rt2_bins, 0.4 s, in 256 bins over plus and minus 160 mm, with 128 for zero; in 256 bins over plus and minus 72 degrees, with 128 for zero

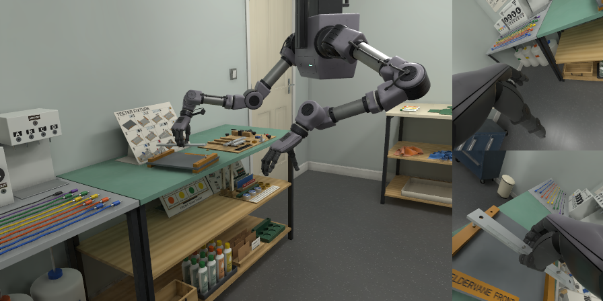R 631 -224 105, -2 -1 -100, 60 80 -2, 20, tips 15 30 124, 22 65 125, 5 65 125, -12 43 56, -28 40 51. L 321 390 133, 0 0 -100, -100 0 0, 96, tips 15 12 123, 26 -105 124, 5 -106 125, -16 -106 122, -40 -102 103. Base. Camera 691 1586 541, -14 -96 -26, -99 16 -4

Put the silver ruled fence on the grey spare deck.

0 129 131 128 128 128 129 241 128 128 128 128 128 128 128 128 128 128 128 128 128 128 128 128 128 128 128 128 128 0 128 128 128 128 128 128 128 128 128 128 128 128 128 128 128 128 128 128
